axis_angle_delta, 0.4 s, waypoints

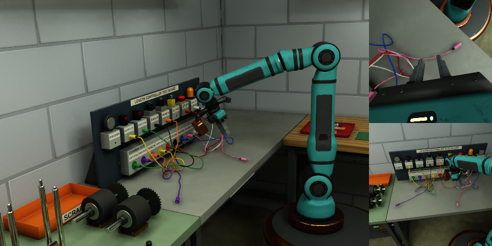R 441 194 123, -23 -37 -90, -91 41 7, 32. Camera -695 1761 668, 64 -72 -25, -75 -65 -5

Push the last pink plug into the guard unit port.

position: -6.8 1.0 -4.0; rotation: -0.04 -0.05 -1.00 41.0
